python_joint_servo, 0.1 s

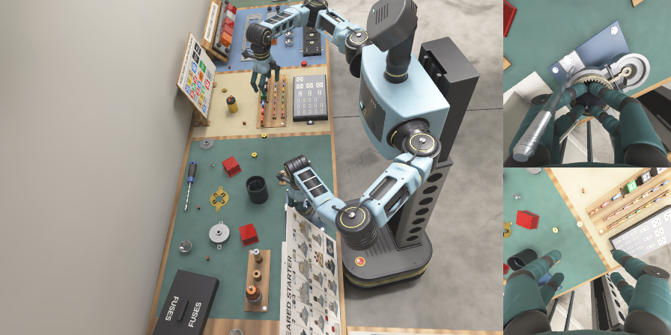R joints 84 78 -67 118 -83 105 -3, 396 -328 1081, 1 0 -100, -72 -70 0, 69, tips 19 -43 131, 19 43 131, -19 43 131, -19 -43 131. L joints 87 40 -106 116 -100 75 -59, 382 109 889, -2 -1 -100, -73 -68 2, 3, tips 19 10 131, 19 -9 129, -19 -11 131, -19 12 131. Torso joints 726. Base. Camera 503 829 2124, 2 -60 -80, -97 18 -16
right.servo_j([1.474, 1.357, -1.176, 2.067, -1.452, 1.838, -0.048])
right.gripper.move(0.069)
right.move_thumb(0.019, -0.043, 0.131)
right.move_index(0.019, 0.043, 0.131)
right.move_middle(-0.019, 0.043, 0.131)
right.move_ring(-0.019, -0.043, 0.131)
left.servo_j([1.510, 0.700, -1.845, 2.032, -1.740, 1.308, -1.036])
left.gripper.move(0.003)
left.move_thumb(0.019, 0.010, 0.131)
left.move_index(0.019, -0.009, 0.129)
left.move_middle(-0.019, -0.011, 0.131)
left.move_ring(-0.019, 0.012, 0.131)
torso.move(0.726)
base.move(0.000, 0.000, 0.000)

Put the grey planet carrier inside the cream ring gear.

right.servo_j([1.474, 1.356, -1.176, 2.066, -1.452, 1.839, -0.048])
right.move_middle(-0.019, 0.042, 0.131)
left.servo_j([1.509, 0.700, -1.846, 2.030, -1.740, 1.307, -1.037])
left.gripper.move(0.008)
left.move_index(0.019, -0.014, 0.130)
left.move_middle(-0.019, -0.014, 0.131)
left.move_ring(-0.019, 0.012, 0.130)
